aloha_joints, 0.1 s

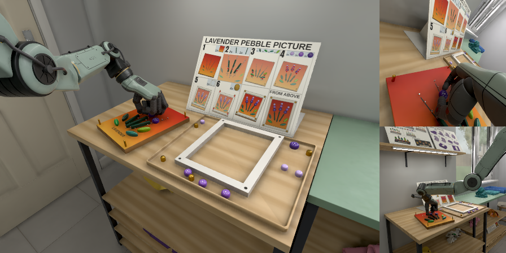R joints -17 28 59 -37 -93 98, 655 51 25, 0 0 -100, 17 -99 0, 10, tips 22 35 129, 24 75 131, 8 53 82, -13 50 73. Torso joints 716. Base. Camera 50 -395 416, 77 37 -52, 40 -91 -6
[-0.304, 0.485, 1.037, -0.638, -1.616, 1.708, 0.08, 0.022, 0.035, 0.129, 0.024, 0.075, 0.131, 0.008, 0.053, 0.082, -0.013, 0.050, 0.073, 0.716, 0.000, 0.000, 0.000]

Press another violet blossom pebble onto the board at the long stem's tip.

[-0.305, 0.485, 1.037, -0.638, -1.615, 1.708, 0.05, 0.022, 0.037, 0.128, 0.024, 0.072, 0.130, 0.008, 0.053, 0.082, -0.013, 0.050, 0.073, 0.716, 0.000, 0.000, 0.000]
